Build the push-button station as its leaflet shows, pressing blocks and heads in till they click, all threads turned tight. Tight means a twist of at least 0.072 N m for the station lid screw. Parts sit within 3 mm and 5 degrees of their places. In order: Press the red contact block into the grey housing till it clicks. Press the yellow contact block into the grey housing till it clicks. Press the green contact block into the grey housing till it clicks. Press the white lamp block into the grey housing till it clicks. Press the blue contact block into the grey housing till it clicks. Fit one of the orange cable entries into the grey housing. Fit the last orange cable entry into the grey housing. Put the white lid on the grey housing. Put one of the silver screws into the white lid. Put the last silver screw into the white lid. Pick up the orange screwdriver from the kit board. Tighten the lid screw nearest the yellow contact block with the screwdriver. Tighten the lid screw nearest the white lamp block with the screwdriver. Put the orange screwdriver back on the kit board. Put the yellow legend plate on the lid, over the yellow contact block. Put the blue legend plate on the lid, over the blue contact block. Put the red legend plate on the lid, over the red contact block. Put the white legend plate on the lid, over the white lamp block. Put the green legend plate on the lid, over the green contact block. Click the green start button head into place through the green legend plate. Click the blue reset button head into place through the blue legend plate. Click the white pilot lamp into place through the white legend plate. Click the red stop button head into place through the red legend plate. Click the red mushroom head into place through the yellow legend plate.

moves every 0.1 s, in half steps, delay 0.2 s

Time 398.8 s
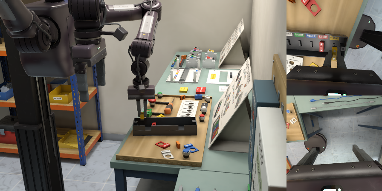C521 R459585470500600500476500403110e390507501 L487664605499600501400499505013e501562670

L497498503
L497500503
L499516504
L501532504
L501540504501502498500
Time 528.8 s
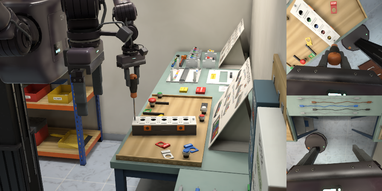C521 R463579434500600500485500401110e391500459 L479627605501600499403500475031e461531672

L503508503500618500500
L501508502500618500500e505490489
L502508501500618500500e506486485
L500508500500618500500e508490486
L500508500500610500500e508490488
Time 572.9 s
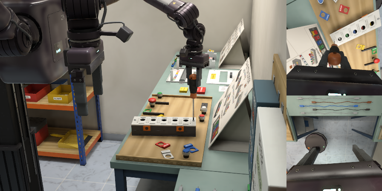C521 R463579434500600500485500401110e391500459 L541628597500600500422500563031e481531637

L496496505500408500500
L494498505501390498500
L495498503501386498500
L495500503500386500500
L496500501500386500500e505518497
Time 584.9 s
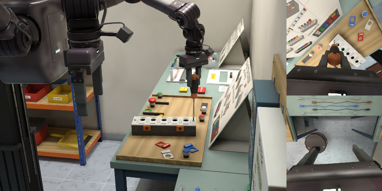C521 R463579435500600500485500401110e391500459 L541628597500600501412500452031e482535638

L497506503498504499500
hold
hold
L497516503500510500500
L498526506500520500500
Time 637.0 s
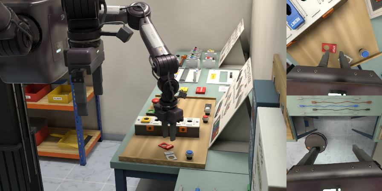C521 R463579435500600500485500401110e390500459 L513670564500600500565500424029e487559621

L497530503
L499534502
L498532501
L497524503
L497512503
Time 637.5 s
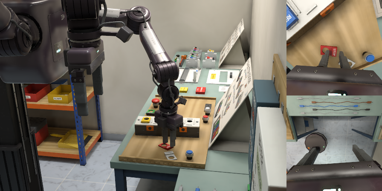C521 R463579434500600500485500401110e390500459 L512678564500600500565500424029e487565619

hold
hold
L499500504500500500470
hold
hold
hold
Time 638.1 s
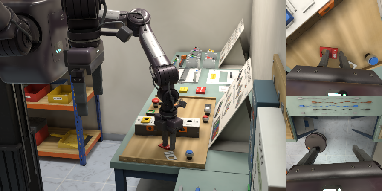C521 R463579434500600500485500401110e390500459 L512679564500600500565500424029e486566619

hold
hold
L498500501
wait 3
L498482501
L497466503500502500500
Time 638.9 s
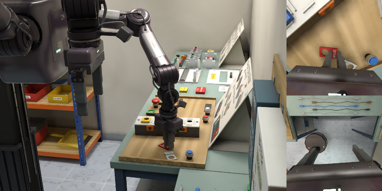C521 R463579435500600500485500401110e390500459 L512679564500600500565500424014e486566619

L496452515500510500500e504462516
L487446530500522500500
L481442551500536500500
L475446564500548500500
L478458562500546500500
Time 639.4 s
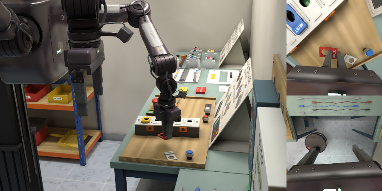C521 R463579434500600500485500401110e390500459 L510667570500600500552500415014e487555627

L480472557499542502500
L478480560499546502500
L476484568500554500500e481488559
L475488566500552500500e478506569
L478492556500544500500e480510555
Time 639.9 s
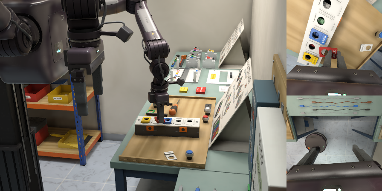C521 R463579434500600500485500401110e391501459 L504659589500600500503500400014e483546644

L485502539500530500500e487508532
L491510523500516500500e494514515
L497518510502508501500e500526506
L499526504
L497520503
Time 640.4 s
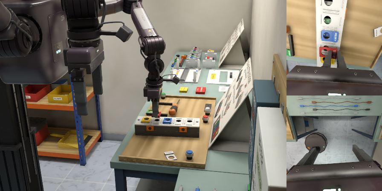C521 R463578435500600500485500401110e391500459 L501661596500600500483500402014e479550654

hold
hold
L498504501
L498512501499500498500
L499516502
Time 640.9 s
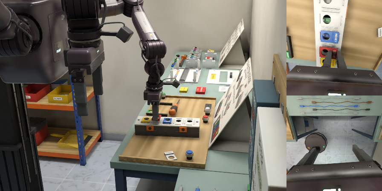C521 R463579435500600500485500401110e390500459 L501664596500600500483500402014e480552653

L499514502e501520502
Le498516499
hold
hold
hold
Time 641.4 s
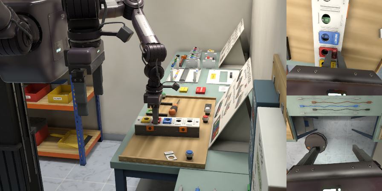C521 R463579435500600500485500401110e391500459 L501666596501600500483500402014e479555654

hold
hold
L499500502
hold
hold
L498500501500500500510
L498500501500500500506
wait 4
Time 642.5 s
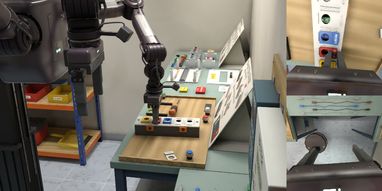C521 R463579434500600500485500401110e391500459 L501666596501600500483500402016e480555654

L499496502
L500482500
L500470492498498499509
L503474470498490499500
L507486446500482500500
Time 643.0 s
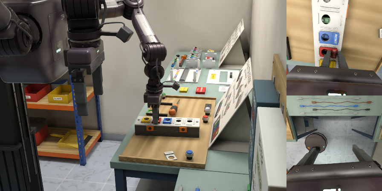C521 R463579435500600500485500401110e391500459 L502663595501600500483500401020e479553654

L516500417500472500500
L521510392500466500500
L521518383500464500500e526528387
L518520388500466500500
L513516412500472500500
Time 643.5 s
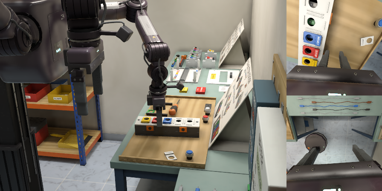C521 R463579434500600500485500401110e391500459 L506664571500600500510500400029e486558633

L509514438498478499500
L506518466499488498500
L501520488
L501514498
hold
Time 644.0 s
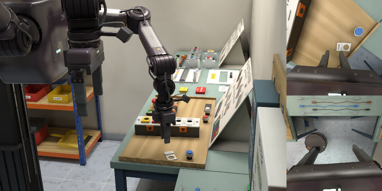C521 R463579435500600500485500401110e390500459 L509669555501600500526500404029e486564617

L499498502500498500500
hold
hold
L501498496498502499500
L507498491498504499500
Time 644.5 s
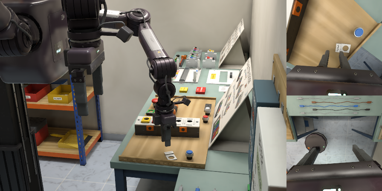C521 R463579434500600500485500401110e390500459 L509670555501600500527500404029e486565616

L509500490499504502500
L509500490
L504498495500502500500
hold
hold
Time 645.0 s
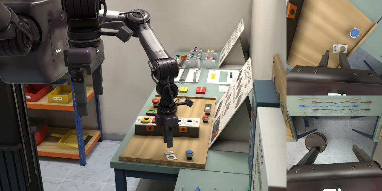C521 R463579434500600500485500401110e390500459 L511670552500600500525500403029e486565613

hold
hold
L499508502
L499520502
L497530503
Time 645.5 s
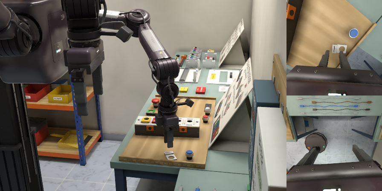C521 R463579435500600500485500401110e390500459 L511670552500600500524500403029e486566613

L497536503
L499532504
L497522503
L498510501
hold
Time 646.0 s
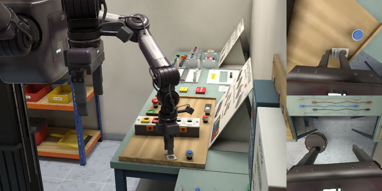C521 R463579434500600500485500401110e390500459 L512679552500600500524500403029e485571611

hold
L498500501500500500470
hold
hold
hold
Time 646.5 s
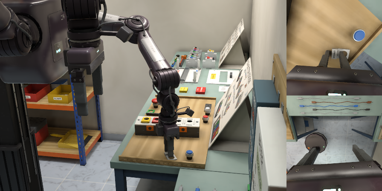C521 R463579434500600500485500401110e390500459 L512679552500600500524500403029e485571610

hold
hold
hold
hold
L497482503
L499464504
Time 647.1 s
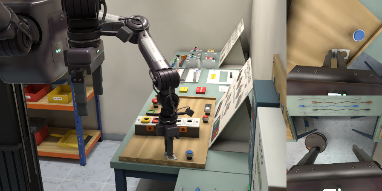C521 R463579434500600500485500401110e390500459 L511679552500600499524500403014e485571610

L502448507500498500500
L502442513500494500500
L506456516500474500500
L508476521500454500500
L515486529500440500500e501502517
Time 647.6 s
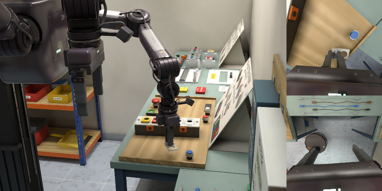C521 R463579435500600500485500401110e390500459 L513667554500600500538500407014e486565615

L519490535500430500500
L521490537500426500500
L520490539500426500500
L520490539500426500500
L520490539500426500500
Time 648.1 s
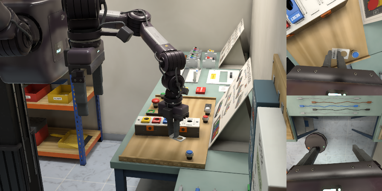C521 R463579434500600500485500401110e390500459 L518665562500600500584500445014e486567623

L518490538500426500500
L520490539500426500500
L522488538500426500500e497502516
L520488539500426500500e497500516
L520490539500426500500e498494514
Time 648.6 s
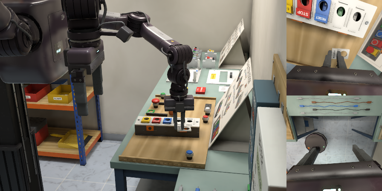C521 R463579434500600500485500401110e390500459 L525662574500600500598500520014e485569631

L519490537500426500500e499492510
L521488537500426500500e499496510
L521488537500426500500e500490508
L521490537500426500500e500488506
L519490537501430498500
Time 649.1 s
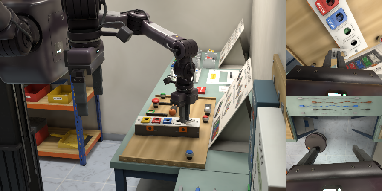C521 R463579434500600500485500401110e390500459 L531659582500600500566500575014e485567635

L512494531500440500500e501496502
L508498523500452500500e503488497
L506502514500468500500e502490492
L503506511500482500500e502496492
L502518507e501506488
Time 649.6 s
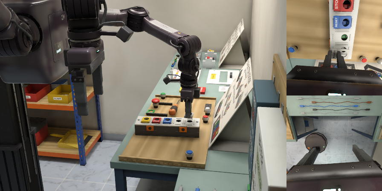C521 R463579435500600500485500401110e390500459 L535659589499600500521500598014e485565637

L500526506501498498500
L497518503
L497506503
hold
hold
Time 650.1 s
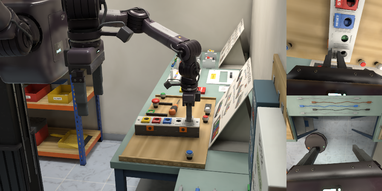C521 R463579435500600500485500401110e390500459 L535663590500600501517499598014e485566637

L498504501498500501500
L498512501
L497514503
L495514503
hold
hold
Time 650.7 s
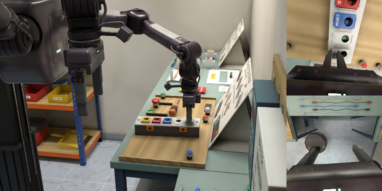C521 R463579434500600500485500401110e390500459 L535666590499600500517500598014e485568636

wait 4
L495498503
hold
hold
hold
L498498501500500500510
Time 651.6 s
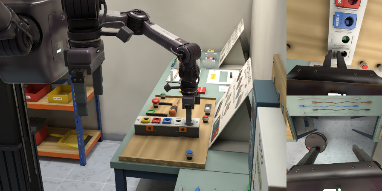C521 R463579434500600500485500401110e390500459 L535666590500600500517500598014e484568637

L498498501500500500506
hold
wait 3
L497492503
L496476505
L487470515
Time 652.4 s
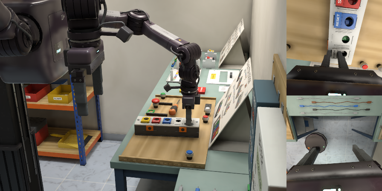C521 R463579434500600500485500401110e390500459 L535666590499600500517500598020e484568637

L476478533
L461490555498500499503
L447498576498502499500
L434506591500502500500e460494588
L428508598e449488591
